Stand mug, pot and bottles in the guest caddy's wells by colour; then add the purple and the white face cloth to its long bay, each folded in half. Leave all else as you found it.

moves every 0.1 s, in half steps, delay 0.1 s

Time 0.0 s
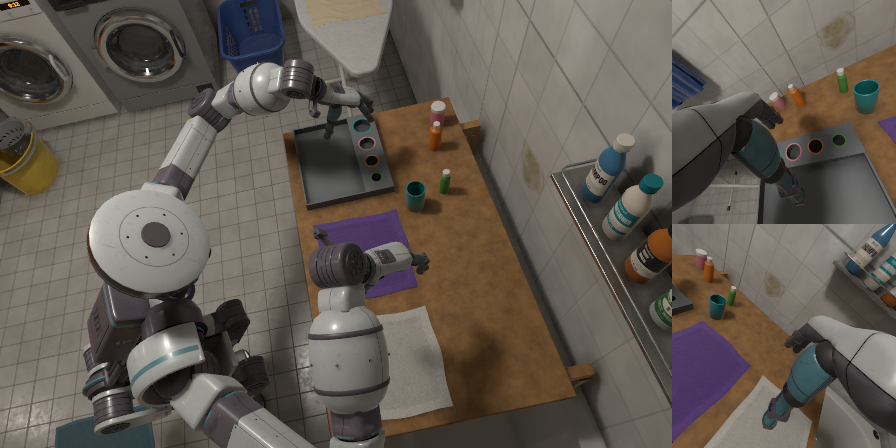C559 R501750358499600500591501542119t521486652i530630654m506630655e478742242 L479766491501600499409500458119t522514652i530370654m506370654e364770522

hold
B499502494
B497507480
B495514461
B493520447
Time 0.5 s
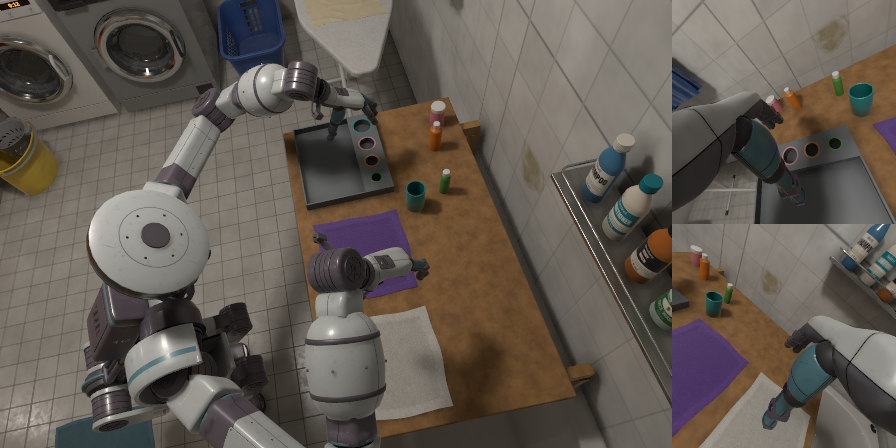C559 R500750353499600500592501538119t521486652i530630654m506630655e475742239 L483766487501600499408500461119t522514652i530370654m506370654e367770522

B492523440
B492522442
B493518452
B495512468
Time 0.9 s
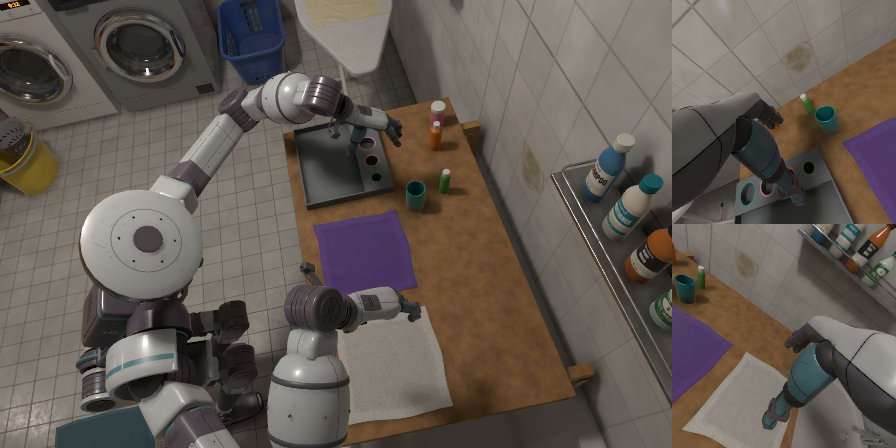C559 R493750331499600500598500522119t521486652i530630654m506630655e449742223 L498766466500600499403500478119t522514652i530370654m506370654e390770520

hold
hold
hold
hold
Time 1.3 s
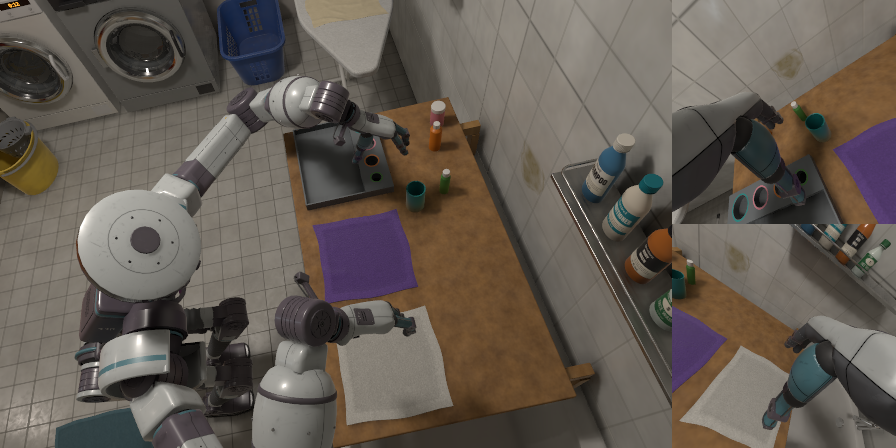C559 R491750327499600500598500518119t521486652i530630654m506630655e440742219 L501766461500600499402500481119t522514652i530370654m506370654e398770519

hold
hold
hold
hold
E510500
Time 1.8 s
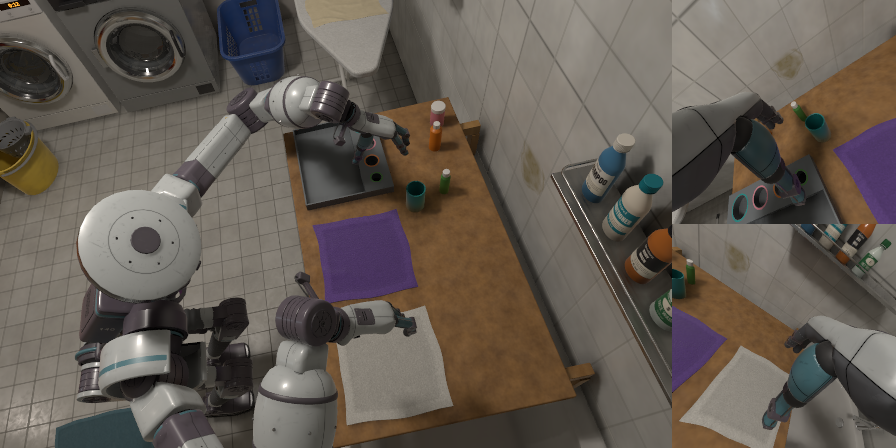C559 R491750327499600500598501518119t521486652i530630654m506630655e440742219 L501766461500600499402500481119t522514652i530370654m506370654e397770519

E535499
E569499
E599498
E616498
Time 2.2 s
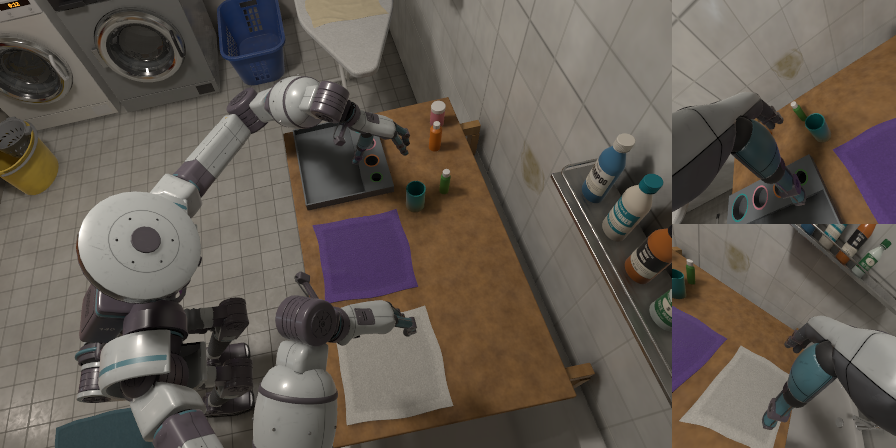C559 R491750327499600500598501518119t521486652i530630654m506630655e440742219 L501766461500600499402500481119t522514652i530370654m506370654e397770519

E615498
E594499
E559499
hold
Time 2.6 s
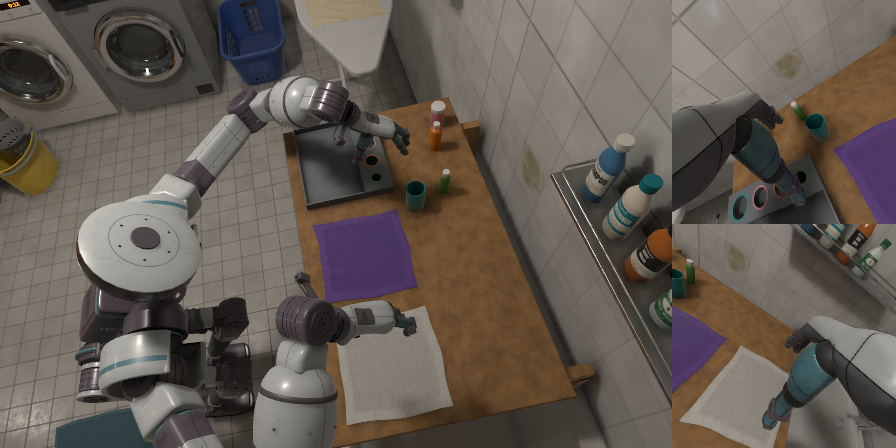C559 R491750327499600500598501518119t521486652i530630654m506630655e440742219 L501766461500600499402500481119t522514652i530370654m506370654e397770519

hold
hold
hold
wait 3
L505500496500504500500
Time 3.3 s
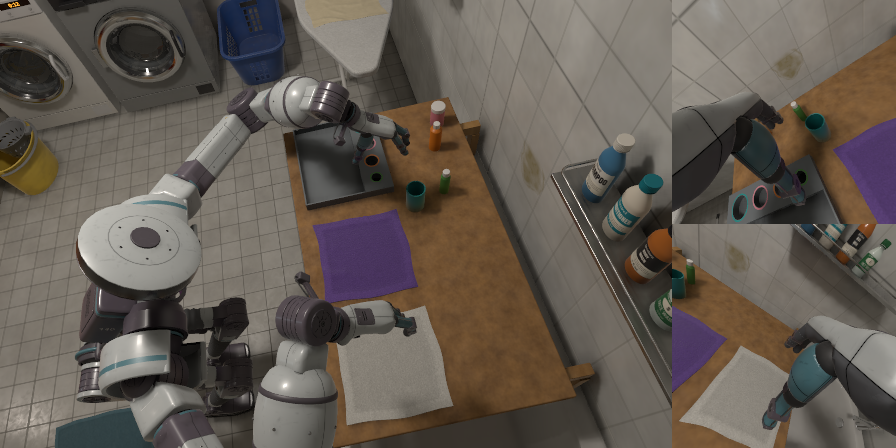C559 R491750327499600500598501518119t521486652i530630654m506630655e440742219 L501766461500600499402500481119t522514652i530370654m506370654e397770519

L519498488499512502500e513490494
L534496478500522504500e522478490
L549494469500530504500e534468483
L560490461500536504500e538460479
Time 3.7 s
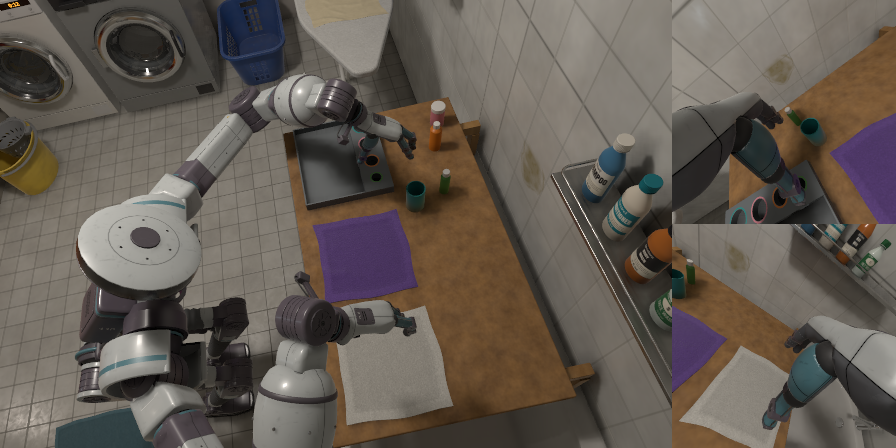C559 R491750327499600500598501518119t521486652i530630654m506630655e440742219 L506765458498600499400498493119t522514652i530370654m506370654e400768518

L566484460500540500500e539454477
L566478463499538497500e538452476
L561478468499532495500e532456477
L551478477499526495500e523460481
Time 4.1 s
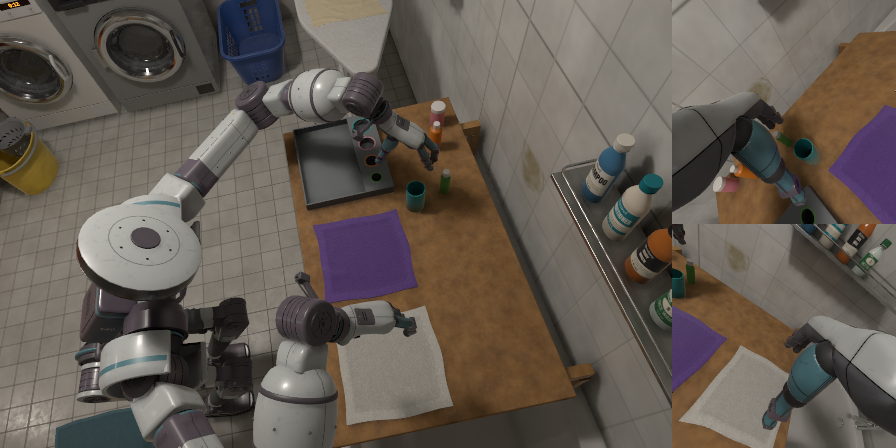C559 R491750327499600500598501518119t521486652i530630654m506630655e440742219 L520762449497600500402497520119t522514652i530370654m506370654e409758512

L534484485499518495500e514472488
L518490492499510495500e506484494
Le500498500
hold
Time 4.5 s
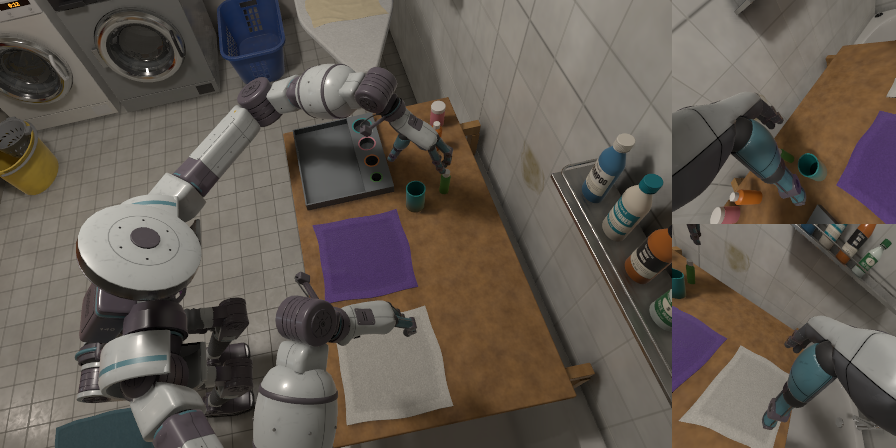C559 R491750327499600500598501518119t521486652i530630654m506630655e440742219 L526759446500600500405500532119t522514652i530370654m506370654e413752509

L500502500
hold
hold
L500516500t500499500i500501500m500501500
L499538502t500496501i500504501m500505500
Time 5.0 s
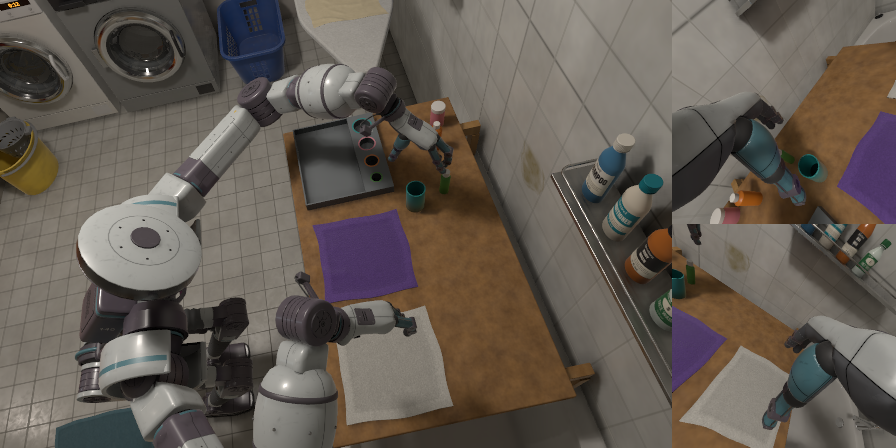C559 R491750327499600500598501518119t521486652i530630654m506630655e440742219 L526759446500600500405500532119t522514652i530370654m506370654e413752509

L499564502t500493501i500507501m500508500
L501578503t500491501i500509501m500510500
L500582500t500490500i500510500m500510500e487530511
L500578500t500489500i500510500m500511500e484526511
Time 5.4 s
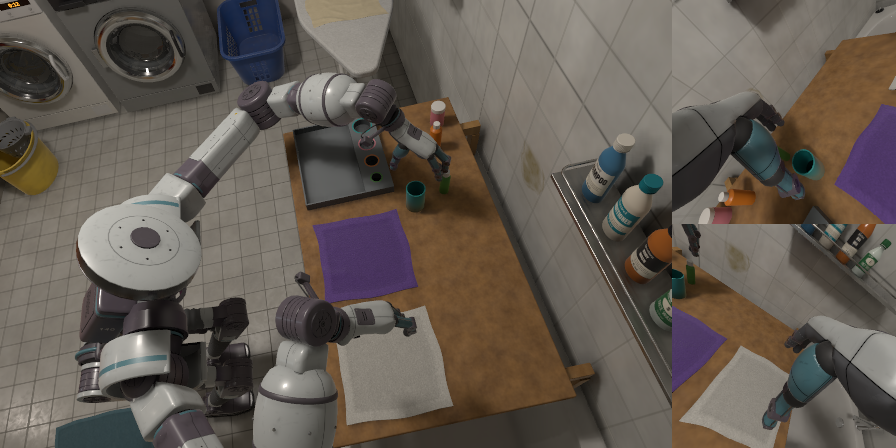C559 R491750327499600500598501518119t521486652i530630654m506630655e440742219 L526773446500600500405500531104t522505653i530380655m506380654e410760512

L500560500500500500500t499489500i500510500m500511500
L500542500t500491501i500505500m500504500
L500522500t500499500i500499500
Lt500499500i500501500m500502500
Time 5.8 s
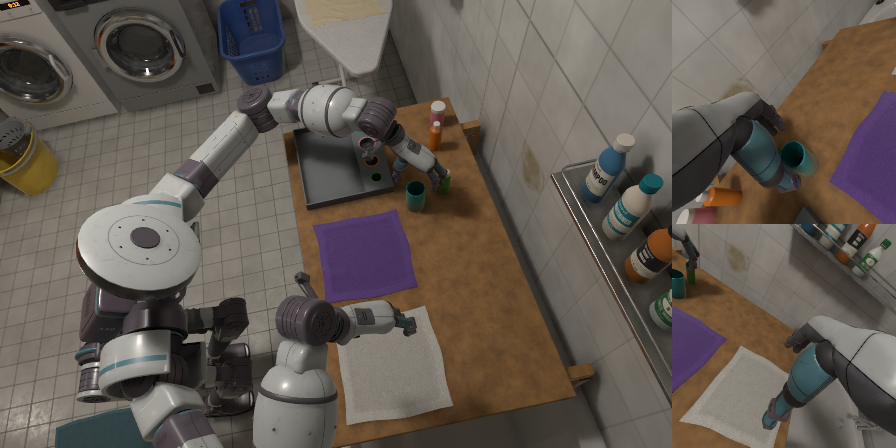C559 R491750327499600500598501518119t521486652i530630654m506630655e440742219 L526784446500600500405500531082t521493653i530391655m506390654e408763513

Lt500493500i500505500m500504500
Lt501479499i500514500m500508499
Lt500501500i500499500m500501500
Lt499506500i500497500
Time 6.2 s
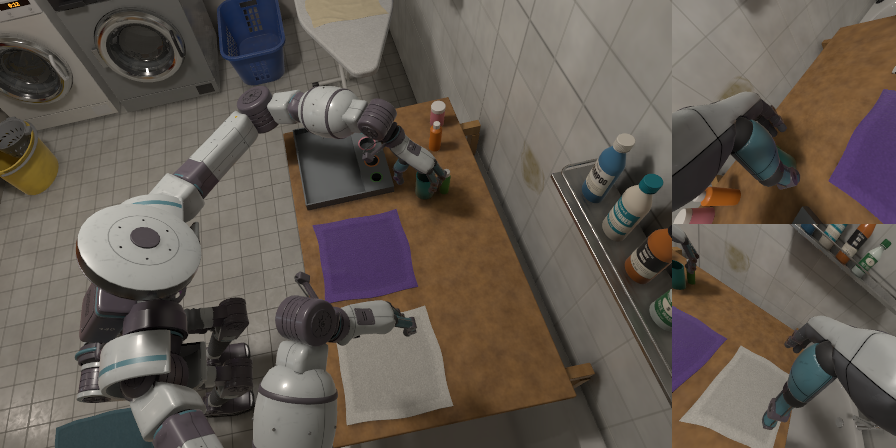C559 R491750327499600500598501518119t521486652i530630654m506630655e440742219 L526785446500600500405500531063t522481653i530398655m506395654e408764513

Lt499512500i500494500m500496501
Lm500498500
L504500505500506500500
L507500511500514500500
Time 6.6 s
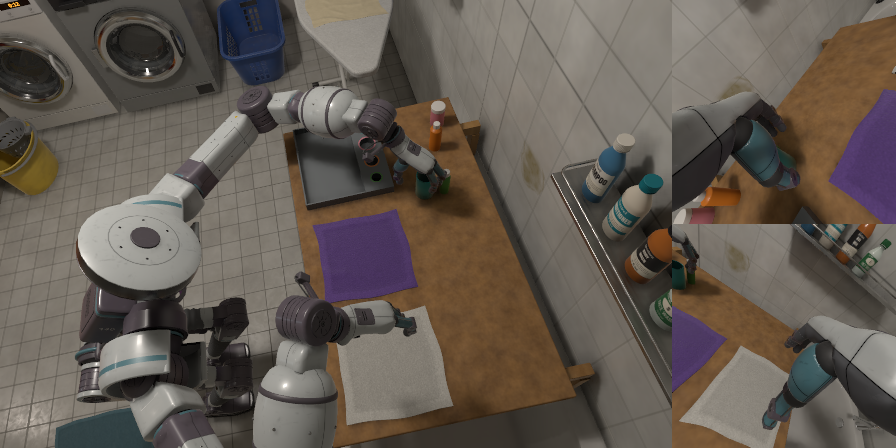C559 R491750327499600500598501518119t521486652i530630654m506630655e440742219 L526785446500600500405500531079t521492653i530392655m506392655e408764513

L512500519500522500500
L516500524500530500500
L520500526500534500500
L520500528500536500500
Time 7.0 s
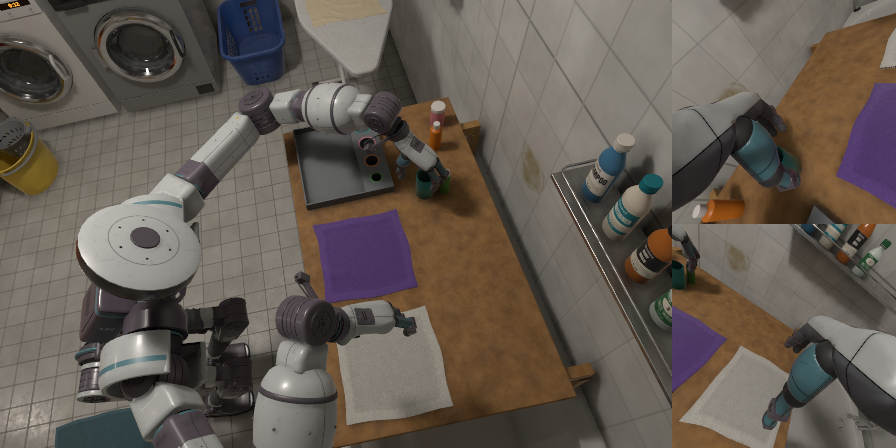C559 R491750327499600500598501518119t521486652i530630654m506630655e440742219 L529785450500600500411500546080t521492653i530392655m506392654e410765512

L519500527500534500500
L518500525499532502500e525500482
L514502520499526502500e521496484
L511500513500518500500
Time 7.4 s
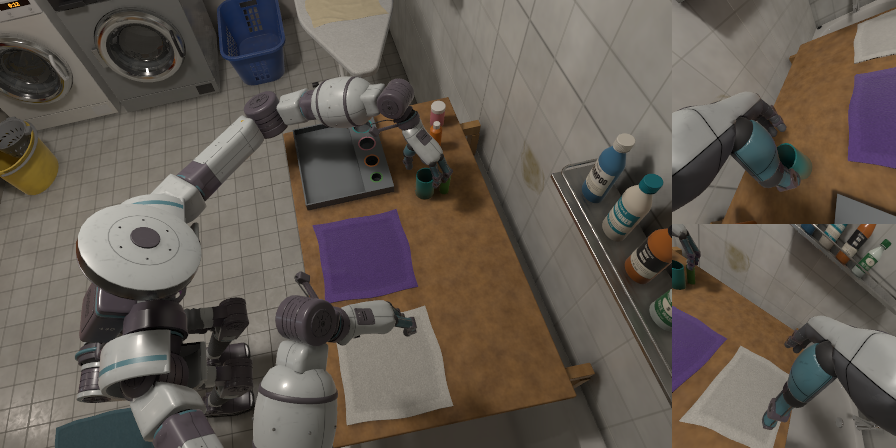C559 R491750327499600500598501518119t521486652i530630654m506630655e440742219 L533785456500600500426500567080t521492653i530392655m506392654e414766509

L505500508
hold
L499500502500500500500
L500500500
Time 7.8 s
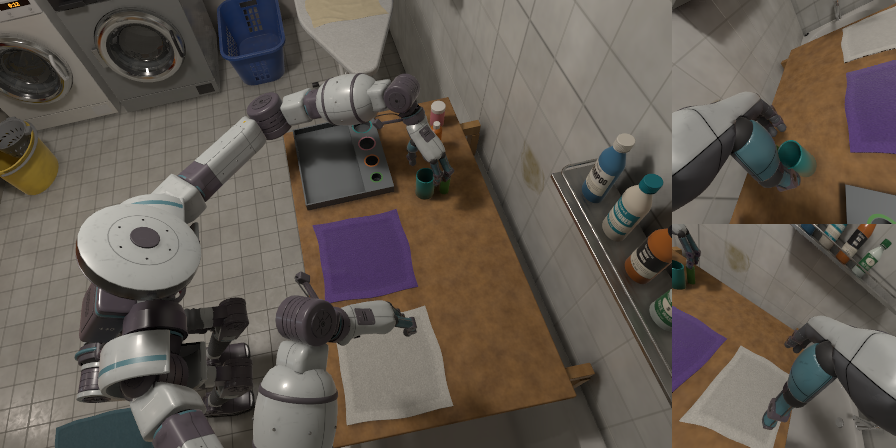C559 R491750327499600500598501518119t521486652i530630654m506630655e440742219 L534785458500600500431500573080t521492653i530392655m506392654e416766507

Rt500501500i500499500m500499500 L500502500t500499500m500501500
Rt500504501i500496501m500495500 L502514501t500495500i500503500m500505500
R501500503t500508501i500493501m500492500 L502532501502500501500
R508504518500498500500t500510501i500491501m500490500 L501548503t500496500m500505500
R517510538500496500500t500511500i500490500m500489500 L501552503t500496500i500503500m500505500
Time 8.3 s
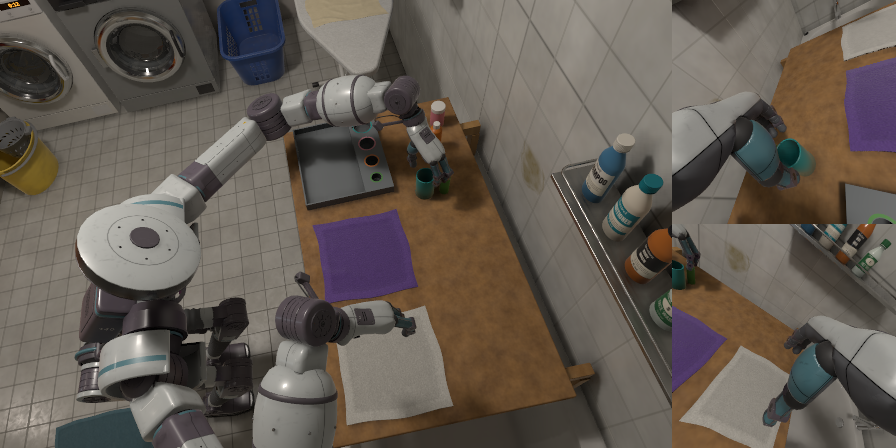C559 R491750327499600500598500518110t522493653i530623655m506624654e441742220 L534789458499600500431499573072t521488653i530395655m506396654e416769508

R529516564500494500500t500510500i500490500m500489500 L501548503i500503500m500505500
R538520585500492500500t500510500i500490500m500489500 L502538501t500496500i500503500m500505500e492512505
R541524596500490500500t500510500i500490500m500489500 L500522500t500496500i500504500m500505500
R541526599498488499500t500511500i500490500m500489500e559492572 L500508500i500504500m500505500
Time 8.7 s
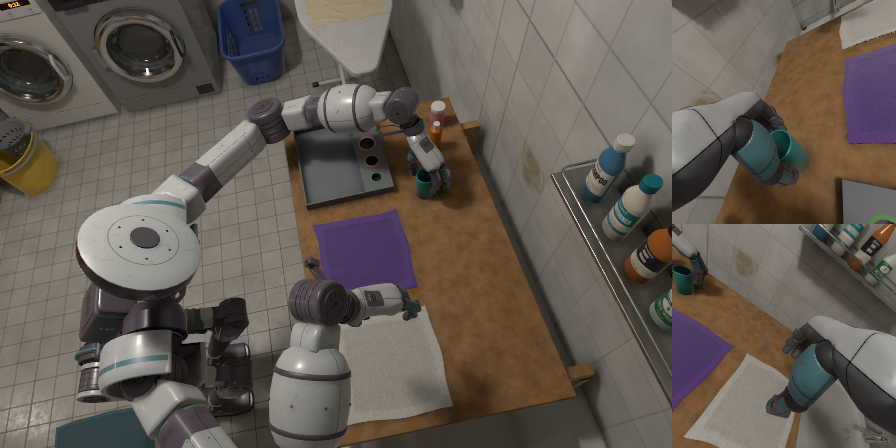C559 R496753339499600500597501522087t522504653i530612655m506611654e449741228 L534798458499600500431499573065t521485653i530398655m506401654e415772508

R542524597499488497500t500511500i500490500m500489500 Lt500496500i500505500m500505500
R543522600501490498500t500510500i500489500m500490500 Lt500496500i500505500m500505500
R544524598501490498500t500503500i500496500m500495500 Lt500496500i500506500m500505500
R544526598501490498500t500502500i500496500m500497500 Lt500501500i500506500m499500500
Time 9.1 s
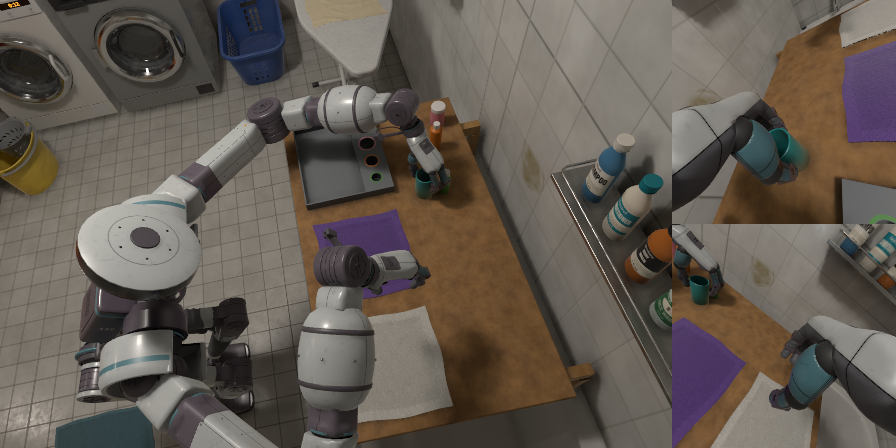C559 R505758360499600500595501530060t522517653i530598655m506598655e462740245 L534799458499600500431499573055t521481653i530403655m506407655e414772508

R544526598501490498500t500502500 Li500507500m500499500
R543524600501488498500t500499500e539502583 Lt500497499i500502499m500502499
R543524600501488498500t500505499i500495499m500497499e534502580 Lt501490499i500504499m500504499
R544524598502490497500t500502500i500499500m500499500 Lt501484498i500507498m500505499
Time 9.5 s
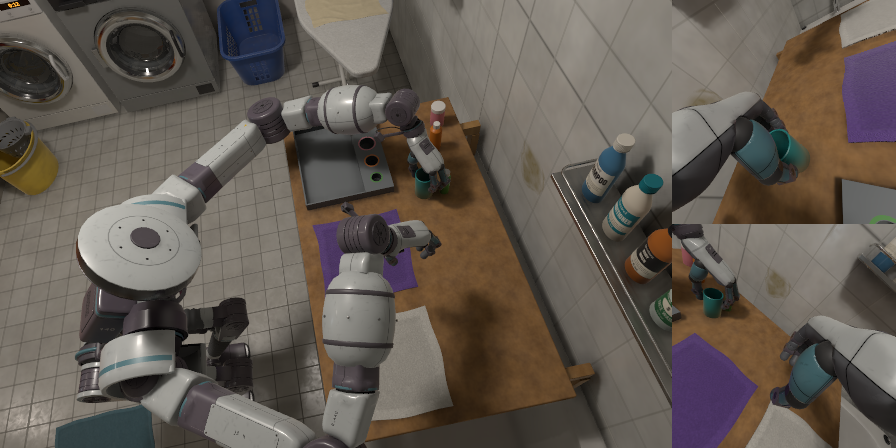C559 R514763381498600499593502538055t522519653i530595655m506595655e472741263 L534799458499600500431499573053t521482653i530408655m506408654e414772508

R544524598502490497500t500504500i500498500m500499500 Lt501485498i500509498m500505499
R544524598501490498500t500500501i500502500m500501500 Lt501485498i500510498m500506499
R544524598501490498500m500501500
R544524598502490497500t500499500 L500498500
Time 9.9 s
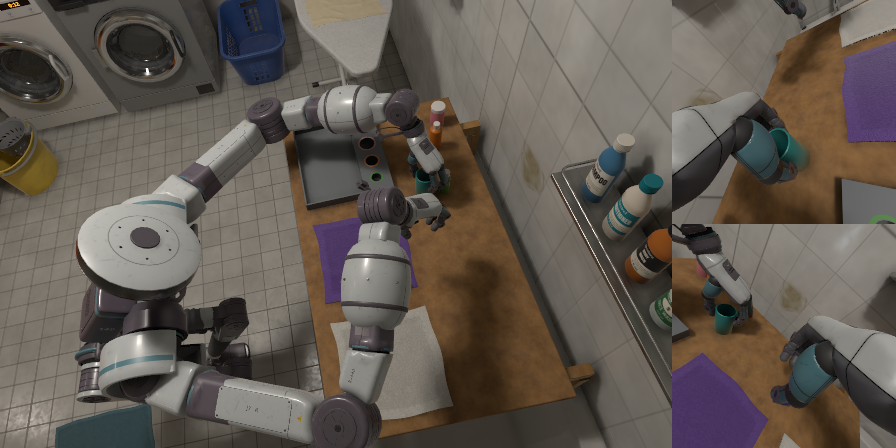C559 R525769405498600499589502545051t522522653i530593655m506594654e479743287 L534799458499600500431499573049t522479653i530408654m505410654e414772508

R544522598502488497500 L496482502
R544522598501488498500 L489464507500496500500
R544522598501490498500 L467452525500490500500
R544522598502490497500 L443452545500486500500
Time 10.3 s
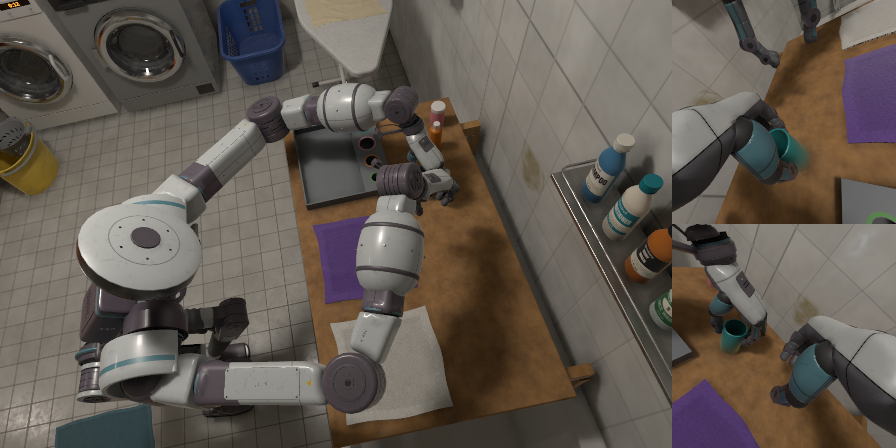C559 R533773424498600499585502552052t522522653i530594654m506594654e481745302 L534795459499600500431499572049t522479653i530408654m505410654e414770509

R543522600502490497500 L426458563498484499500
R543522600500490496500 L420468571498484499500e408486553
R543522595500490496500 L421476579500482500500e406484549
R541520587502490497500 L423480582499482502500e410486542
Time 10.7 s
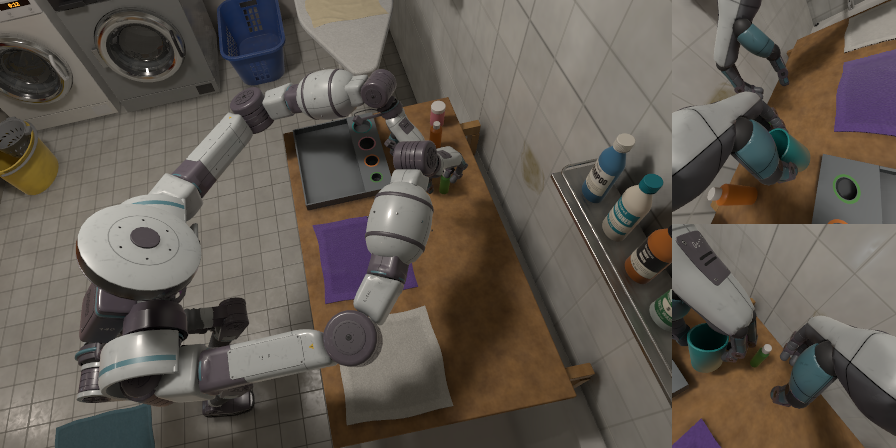C559 R543779448499600499581501559052t522522653i530594654m506594654e480748331 L517786473500600500422500562049t522479653i530408654m505410654e393767521

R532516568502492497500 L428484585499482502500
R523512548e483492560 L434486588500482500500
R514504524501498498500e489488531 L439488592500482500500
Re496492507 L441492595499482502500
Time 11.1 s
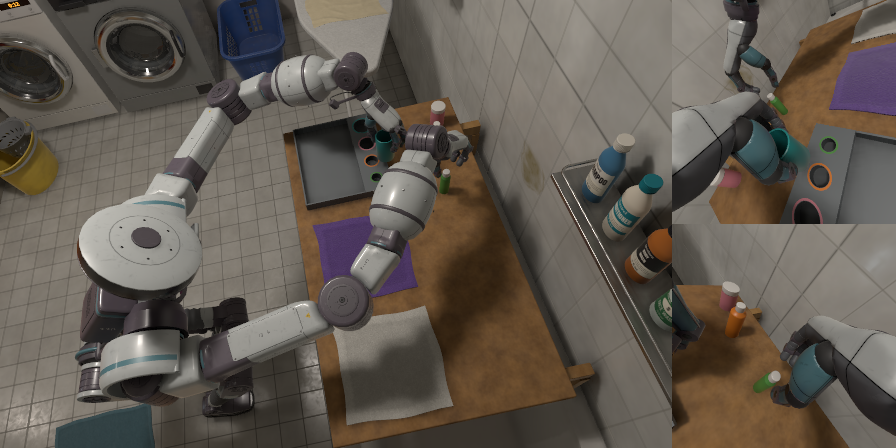C559 R549783461499600499578501563052t522522653i530594654m506594654e476747345 L503783491500600500414500551049t522479653i530408654m505410654e374765528

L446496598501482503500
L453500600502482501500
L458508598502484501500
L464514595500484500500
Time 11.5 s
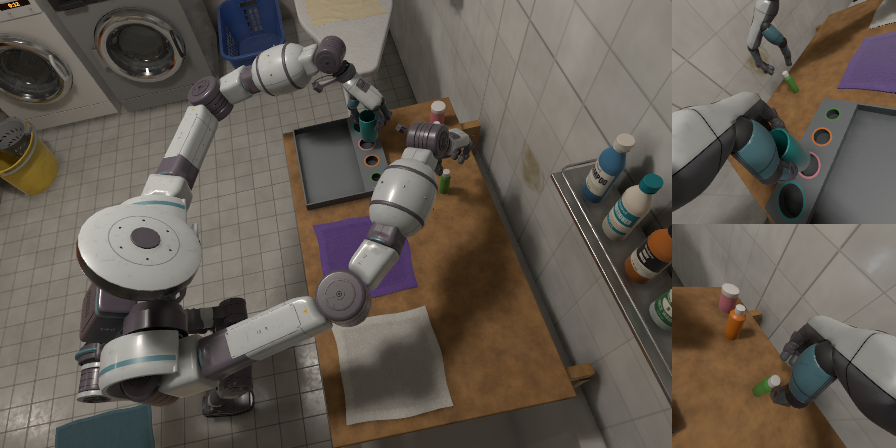C559 R549782461500600500578500563052t522522653i530594654m506594654e476747345 L491783512500600500408500539049t522479653i530408654m505410654e361765531

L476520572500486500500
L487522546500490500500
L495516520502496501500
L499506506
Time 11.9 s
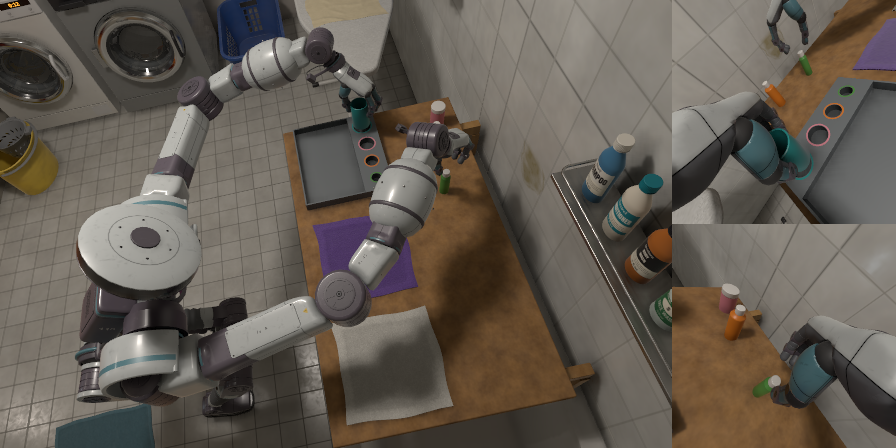C559 R549782461500600500578500563052t522522653i530594654m506594654e476747345 L487786526500600499405500531049t522479653i530408654m505410654e356765532

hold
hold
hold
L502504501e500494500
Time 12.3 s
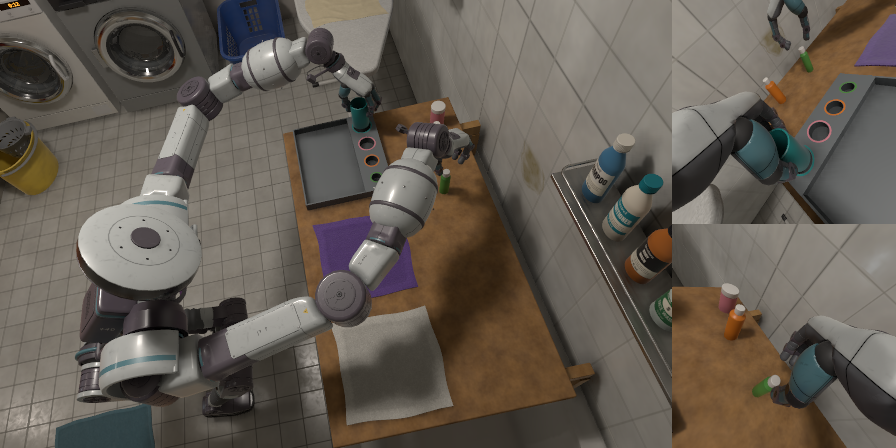C559 R549782461500600500578500563052t522522653i530594654m506594654e476747345 L487787526500600500405500531049t522479653i530408654m505410654e355765532

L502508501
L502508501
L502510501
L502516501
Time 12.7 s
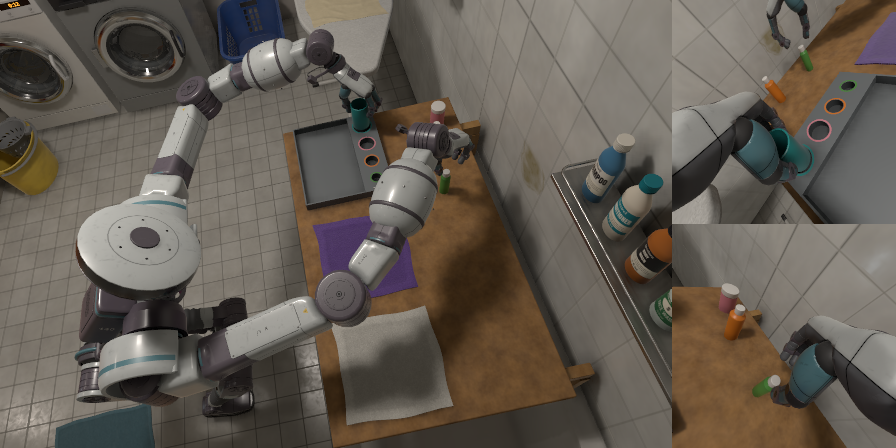C559 R549782461500600500578500563052t522522653i530594654m506594654e476747345 L487788527500600500405500531049t522479653i530408654m505410654e355764532

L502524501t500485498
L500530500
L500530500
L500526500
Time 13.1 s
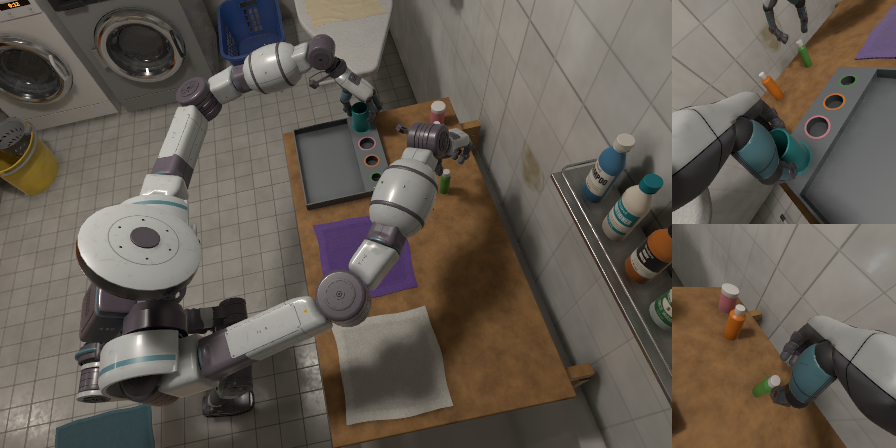C559 R549782461500600500578500563052t522522653i530594654m506594654e476747345 L487794527500600500405499531049t521479653i530408654m505410654e354765532

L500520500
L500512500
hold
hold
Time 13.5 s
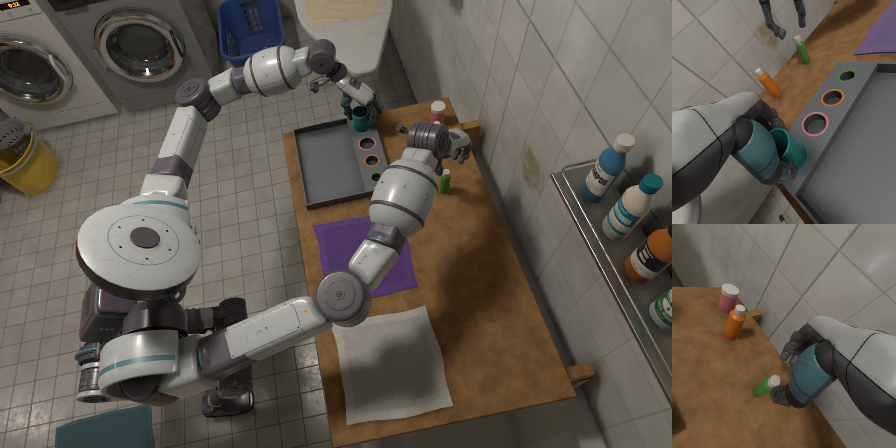C559 R549782461500600500578500563052t522522653i530594654m506594654e476747345 L487797527500600500405500531049t521479653i530408654m505410654e354766532

hold
L499500502t500492499i500505499m501503499
L499498502t499500500i500501500m500501500
L499496502t500501500i500499500m500499500
L500492500
L500476500t501500500i500499500m500499500
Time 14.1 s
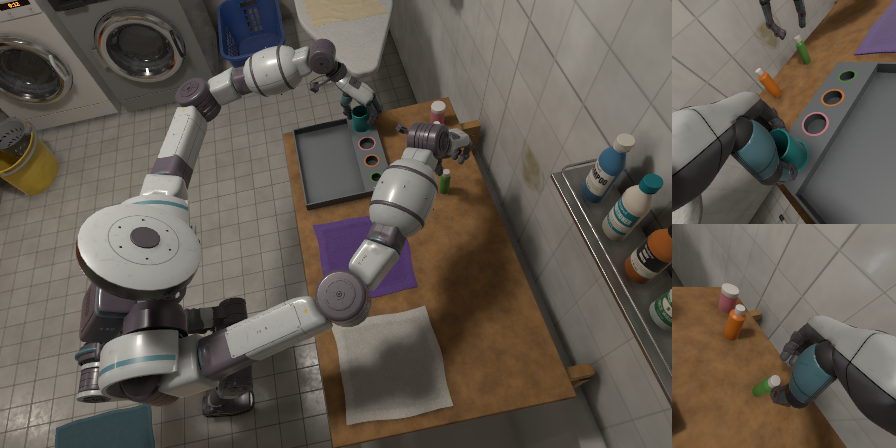C559 R549782461500600500578500563052t522522653i530594654m506594654e476747345 L487797527500600500405499531053t521481653i530407654m505409655e354766532

L504458500t500501500i500499500m500498500
L520444502500496500500t500505500i500495500m500494500
L541444501500494500500t500508500i500491500m500490500e552488494
L571456502500492500500t500509500i500489500m500488500e574488488
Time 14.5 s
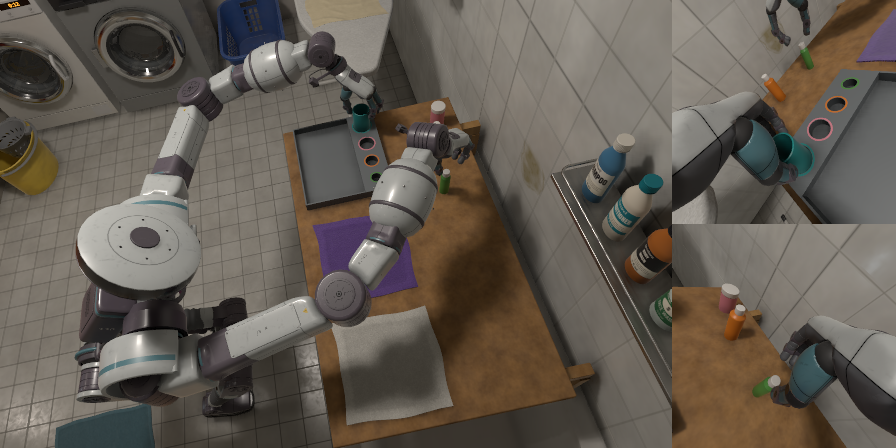C559 R549782461500600500578500563052t522522653i530594654m506594654e476747345 L490787527500600500404500530059t521484653i530404654m505404655e360765531

L595470505500490500500t500506500
L608484506502488501500t500502500
L610494507502488501500t500499500
L610500507503488499500e603488463
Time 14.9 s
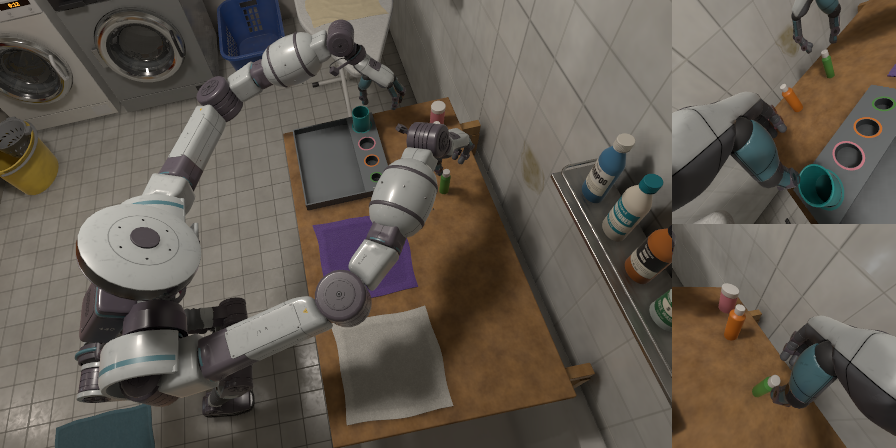C559 R549782461500600500578500563052t522522653i530594654m506594654e476747345 L507782528499600499403499523076t521491653i530395654m505394655e376764527

L610504507502488497500
L610506507502488497500
L610514507503488499500
L606518505503488499500
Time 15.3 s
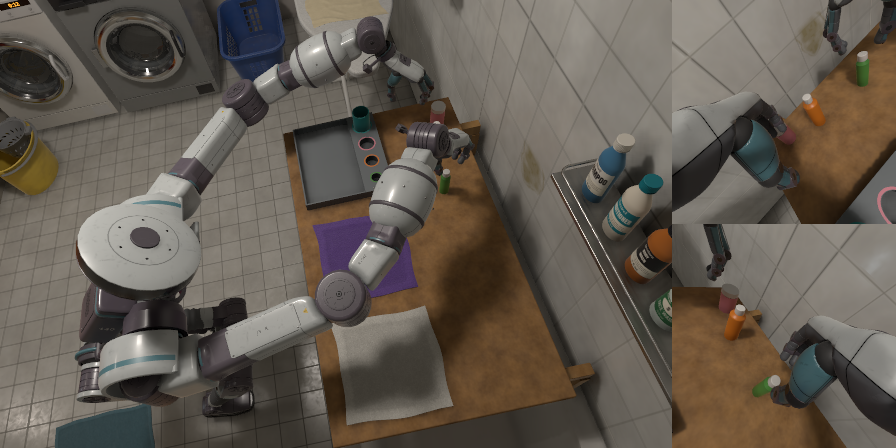C559 R549782461500600500578500563052t522522653i530594654m506594654e476747345 L530782530499600499401499515075t521490653i530394654m505394655e399761518

L597522504504490498500
L573524506504492498500
L546522504
L521514503504496498500
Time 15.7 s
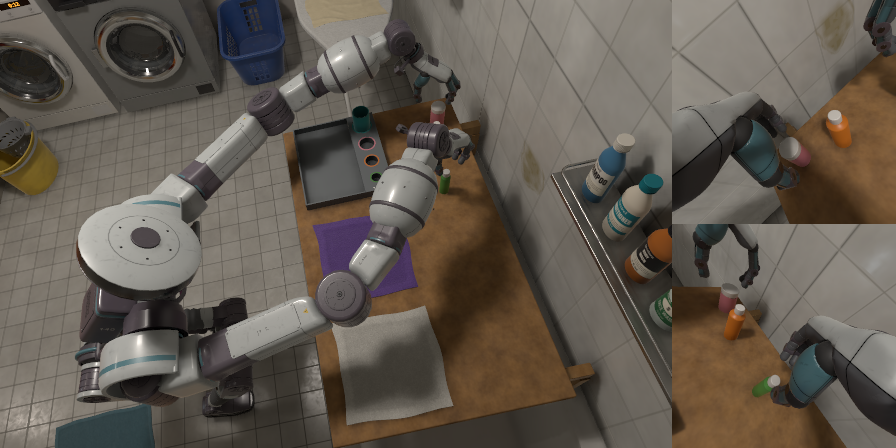C559 R550782461500600500578500563052t522522653i530594654m506594654e476747345 L551786530499600499400499508075t521490653i530394654m505394655e422759502

hold
hold
L499500502500500500500
L502500501
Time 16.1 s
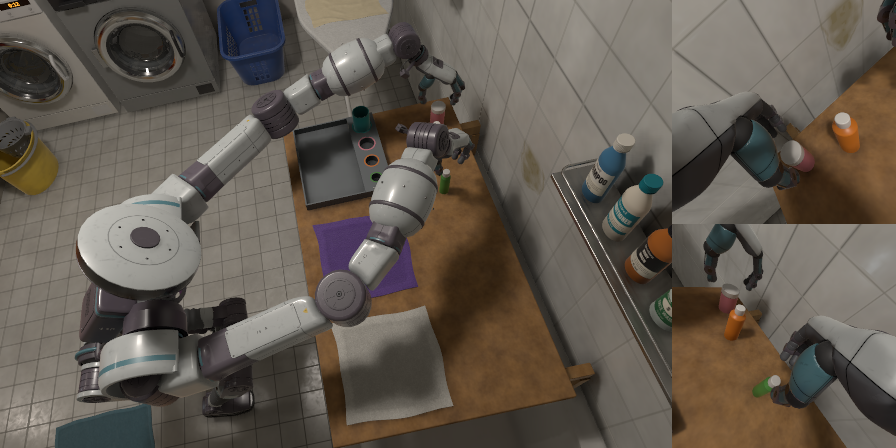C559 R549782461500600500578500563052t522522653i530594654m506594654e476747345 L552787531500600500400500506075t521490653i530394654m505394655e423759502

hold
hold
R498512499t500502500i500499500m500499500e502498492 L502516497t500498500i500502500m500502500e493502503
R494528499t500505500i500495500m500495500e504496486 L503532495t500495500i500505500m500505500
